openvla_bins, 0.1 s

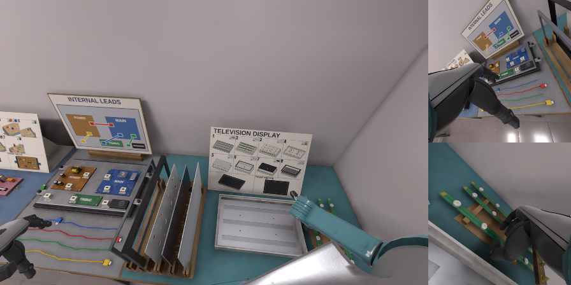R 404 347 695, 7 72 69, 99 2 -12, 16, tips 17 25 106, 17 69 108, 6 44 75. L -448 265 449, 0 71 70, 35 66 -67, 96, tips 15 12 123, 21 -106 124, 4 -106 125. Base. Head -20 45. Camera 751, 0 -71 -70

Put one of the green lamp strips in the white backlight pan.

128 129 129 128 128 128 42 128 128 128 128 128 128 128 128 128 128 128 128 128 128 128 255 128 128 128 128 128 128 128 128 128 128 128 128 128 128
